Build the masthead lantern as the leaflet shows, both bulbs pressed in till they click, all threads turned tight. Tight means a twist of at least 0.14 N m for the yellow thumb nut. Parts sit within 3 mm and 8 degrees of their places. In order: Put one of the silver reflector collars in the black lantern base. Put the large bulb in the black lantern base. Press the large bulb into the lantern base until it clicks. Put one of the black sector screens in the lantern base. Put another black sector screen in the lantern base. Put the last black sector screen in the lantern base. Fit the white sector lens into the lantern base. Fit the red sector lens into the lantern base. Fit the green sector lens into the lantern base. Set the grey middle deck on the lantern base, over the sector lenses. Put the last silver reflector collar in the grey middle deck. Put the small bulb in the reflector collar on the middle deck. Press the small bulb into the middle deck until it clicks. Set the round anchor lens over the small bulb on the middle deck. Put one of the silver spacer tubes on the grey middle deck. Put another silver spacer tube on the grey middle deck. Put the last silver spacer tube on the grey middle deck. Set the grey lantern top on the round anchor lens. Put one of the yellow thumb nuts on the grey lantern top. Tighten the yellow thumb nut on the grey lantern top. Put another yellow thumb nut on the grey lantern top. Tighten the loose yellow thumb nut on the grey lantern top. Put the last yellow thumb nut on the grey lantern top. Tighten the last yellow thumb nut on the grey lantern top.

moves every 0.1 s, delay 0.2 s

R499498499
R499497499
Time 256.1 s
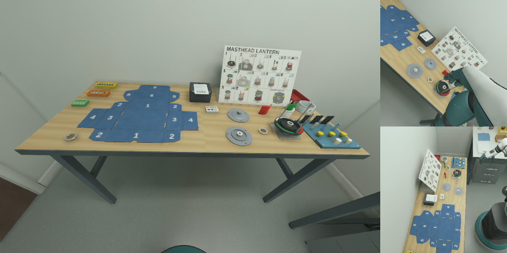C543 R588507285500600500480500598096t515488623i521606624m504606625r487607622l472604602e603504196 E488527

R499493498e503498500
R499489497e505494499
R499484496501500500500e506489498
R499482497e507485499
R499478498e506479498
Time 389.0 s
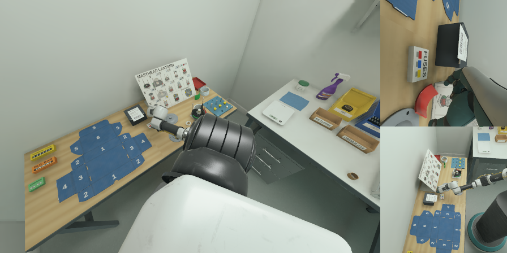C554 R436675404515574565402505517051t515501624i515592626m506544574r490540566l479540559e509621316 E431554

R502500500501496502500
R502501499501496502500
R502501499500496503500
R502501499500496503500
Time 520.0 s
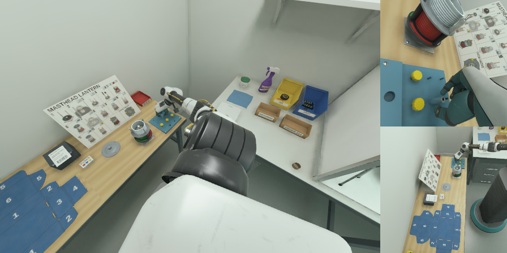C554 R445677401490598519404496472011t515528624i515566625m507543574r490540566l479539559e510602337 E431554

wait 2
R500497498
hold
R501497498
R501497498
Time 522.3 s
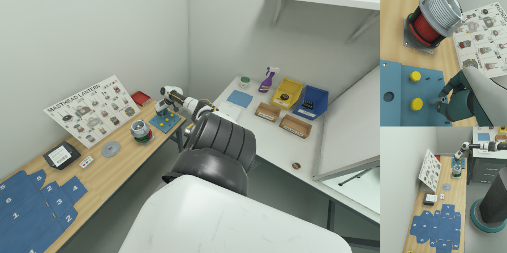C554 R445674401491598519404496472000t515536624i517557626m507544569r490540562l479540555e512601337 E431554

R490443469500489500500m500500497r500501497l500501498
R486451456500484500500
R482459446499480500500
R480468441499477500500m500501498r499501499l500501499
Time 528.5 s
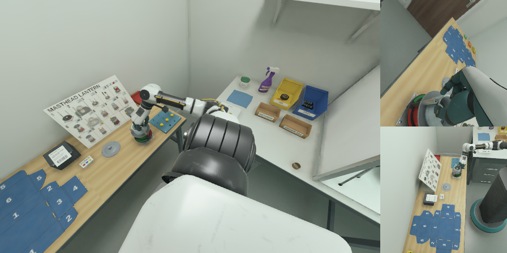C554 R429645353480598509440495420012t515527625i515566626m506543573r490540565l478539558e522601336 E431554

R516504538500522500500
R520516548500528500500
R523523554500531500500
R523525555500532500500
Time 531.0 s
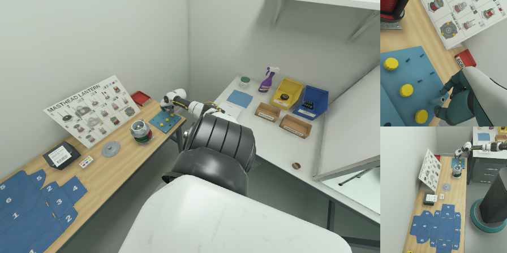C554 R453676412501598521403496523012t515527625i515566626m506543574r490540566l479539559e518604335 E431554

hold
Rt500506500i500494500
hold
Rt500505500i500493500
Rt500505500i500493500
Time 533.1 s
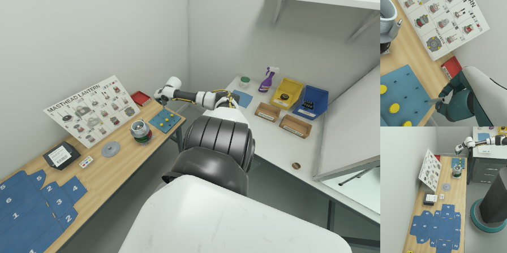C554 R448651405503598521405496532000t515535624i516556626m506544565r490541558l479540553e532590340 E431554

R458477450500520500500
R459481450500520500500m500501499r500502499l500501499
R459483450500519500500
R459485449500519500500
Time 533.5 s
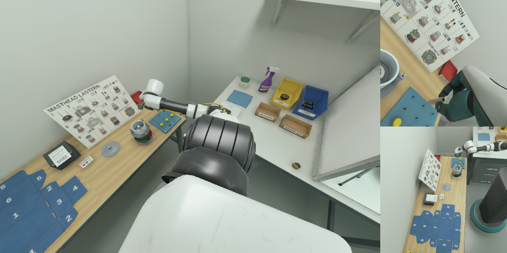C554 R433639387508598520416496555000t515535624i516556626m506545564r490542556l478541552e521607331 E431554

R460487450500519499500
R463493452500518498500
R467499458500516499500
R477509470500511499500
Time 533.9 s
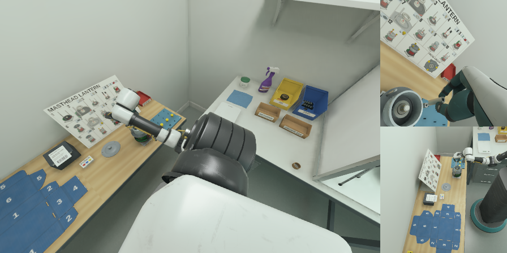C554 R418633367512598517434495575001t515535624i516556626m506546563r490543556l478542551e490624307 E431554

R489515484500506499500
R497512494
R500505498
hold
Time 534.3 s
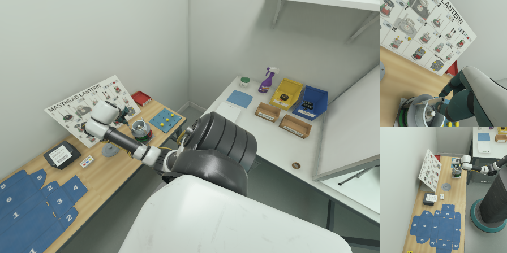C554 R408636355516598514447496585001t515535624i516556626m506546563r490543556l478542551e475624291 E431554

hold
hold
R501498499501500501500
R501498499500500503500
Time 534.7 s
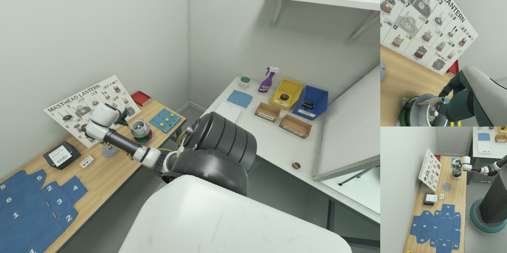C554 R407638355516598514448496585001t515535624i516556626m506546563r490543556l478542551e474624289 E431554

R501499500500500503500
R501501500500500502500
R500504499
R500505498
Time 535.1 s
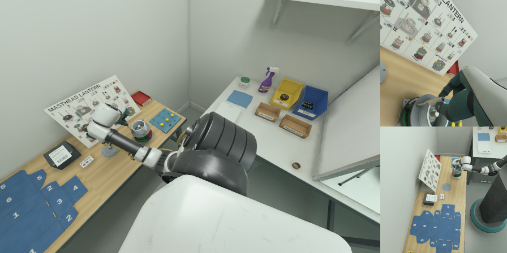C554 R408638355513598514448495585001t515535624i516556626m506546563r490543556l478542551e476625290 E431554

R500505498
R501504499
R501505499
R501503499
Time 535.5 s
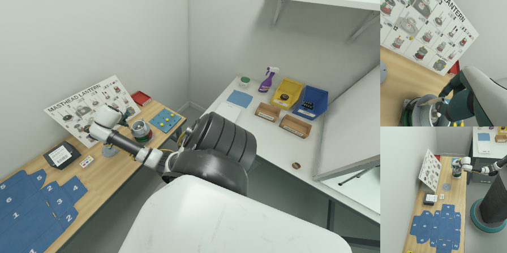C554 R407640355513598514448495585001t515535624i516556626m506546563r490543556l478542551e477625289 E431554

hold
hold
R500506498
R500513499
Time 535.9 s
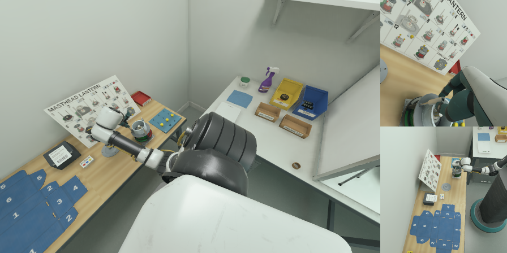C554 R408642355513598514448495585001t515535624i516556626m506546563r490543556l478542551e477626289 E431554

R500518499
R500517499
R501517498
R501515499
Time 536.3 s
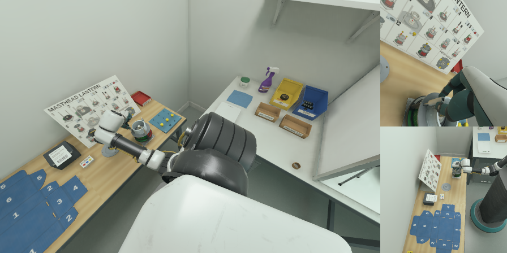C554 R407648355513598514448495585001t515535624i516556626m506546563r490543556l478542551e479626289 E431554

R500509499
Rt503513496
hold
hold
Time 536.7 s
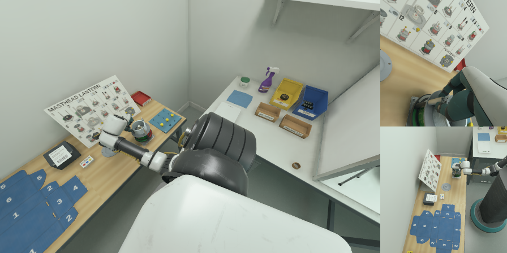C554 R407653355513598514448495585001t515535624i516556626m506546563r490543556l478542551e480627288 E431554

Rt501507498i501494498
Rt499500500i500499500
Rt500498500i500502500
Rt500496500i500504500
Rt500495499i499508499m500500502r500499502l500499501
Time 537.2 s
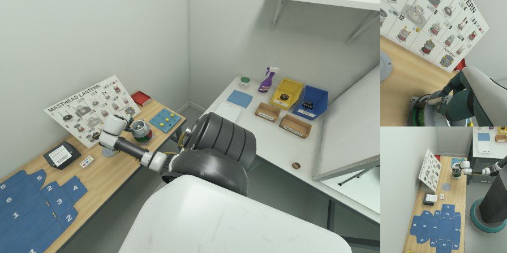C554 R407653355513598514448495585002t515534625i516556626m506546563r490543556l478542551e480627288 E431554

Rt500496500m500497504r500496504l501497503
Rt500499500i499503500m500499504r500499505l500499504
Rt500501500m500499507r500499503l501499503
Rr500501504l500501504
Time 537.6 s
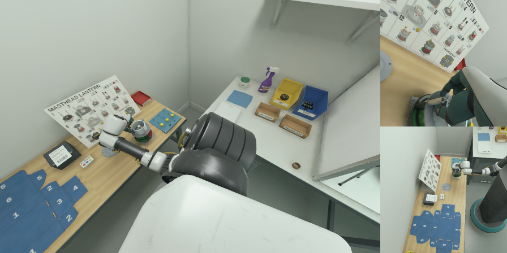C554 R407653355513598514448495585010t515529624i515563625m506545565r490542558l478540552e480627288 E431554

Rm500501504r500500504l501499504
R500492497m500500502l501499504
R498481495m500500502r500500502
R493477489498498502500l500500501
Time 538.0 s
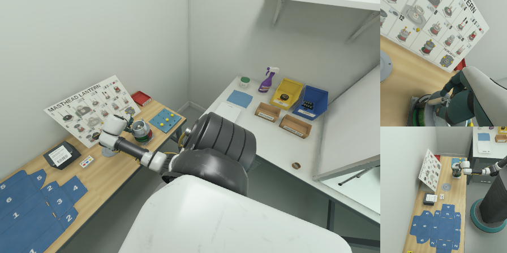C554 R407653355513598514448495585009t515530624i515564626m506544572r490541563l478540557e480627288 E431554

R487484481496497503500r500499501
R486500478496497503500m500500501r500499501
R489515483498498502500
R495519491499498501500
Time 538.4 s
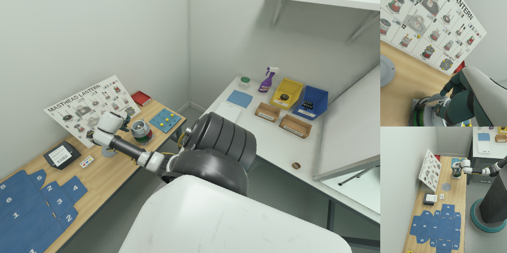C554 R405647351510599512446496584009t515530624i515563626m506544574r490541565l479539559e477626286 E431554

R499511497
R500502499500500501500
hold
hold
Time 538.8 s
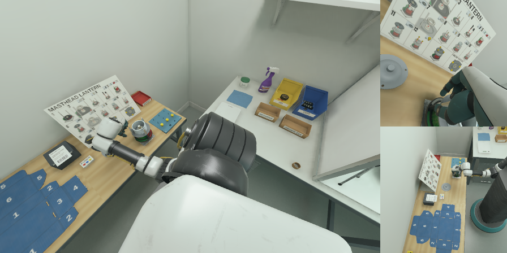C554 R402653347509599510444497583009t515530624i515563626m506544574r490540566l478539560e478627283 E431554

R500498498500500500500
hold
Rt500499501i500502501m500500501
Rt500490502i500513502m499501511
Rt500476502i503527501m498509531
Rt500465499i507534498m498537546
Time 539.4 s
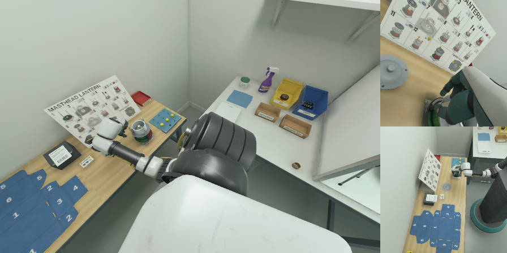C554 R402653347508599510444496583009t515530624i515564626m506544574r490540566l478539560e478627282 E431554

R501498499t500469497i507528497m500557537
Ri506516497m502546516
Rm502528502
Ri501501500m501511499
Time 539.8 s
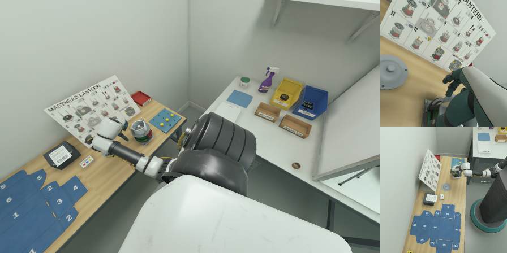C554 R402653347508599510444496583079t515495625i521600626m504578624r490540566l478539560e478627282 E431554

hold
R499499499t500508501i500495501m500496499
R490503497499499501500t500516501i500488501m500488500
R479509495498498502500t500515501i500487501m500488500
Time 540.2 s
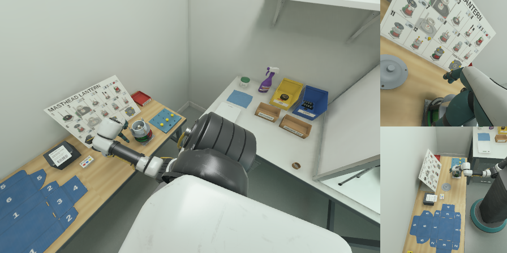C554 R402653347508599510444496583096t515488623i524606624m506606625r490540566l478539560e478627282 E431554

R464517491497497502500t500512500i500488500m500487500
R453524489496497503500t500512500i500489500m500488500
R446526488496496504500t500513500i500489500m500488500
R447526488496496504500t500512500i500489500m500488500
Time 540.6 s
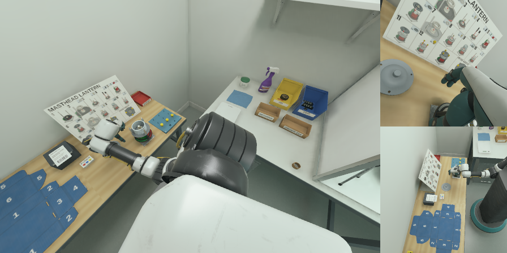C554 R394657345506600507443497582071t515505625i524591626m506592625r490540566l478539560e473625282 E431554

R455522489496497504500t500510500i500488500m500488500
R467516492497498503500t500499500i500499500m500499500
R482508495t501504499i500497499m500498499r500500499l500500499
Rt500499500i500498500m500499500r500500501l501500500
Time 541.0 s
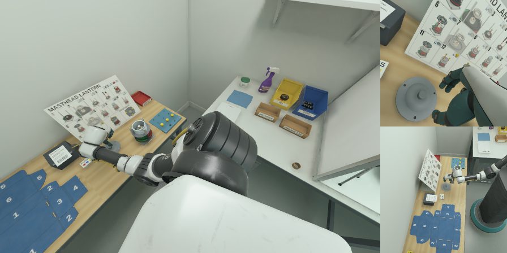C554 R374668341502600502439500579041t515520625i524576626m506576625r490540566l478539560e459616284 E431554

Rt500504500i500495500m500496500r500500499l501500500
Rt500508499i500494500m500495500r500500497l501501498
Rt500501500i500499500m501500500r500500501l500501500
R500500498500499500500t500504500i500497500m500498500r500500501
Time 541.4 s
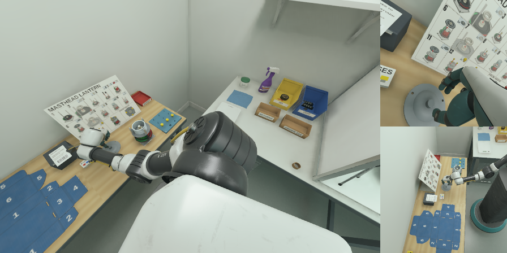C554 R369670340500600500438500578037t515521624i524573625m506574625r490540566l479539559e455613285 E431554

R500510498500498500500t500498500i500500501r500500502l500500501
R500520499500496500500t500499500i500499500
R500526499
R500523499i500500499
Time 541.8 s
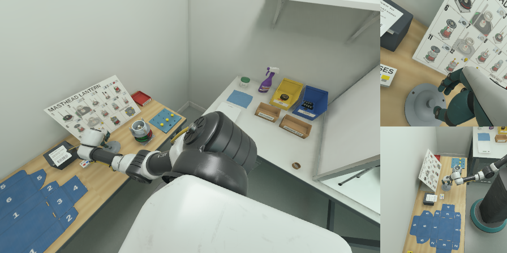C554 R369671340500600500437500578029t515526624i524569626m506571625r490540566l479540559e455613285 E431554

R501514499i500501500
R501504499500500501500
hold
hold
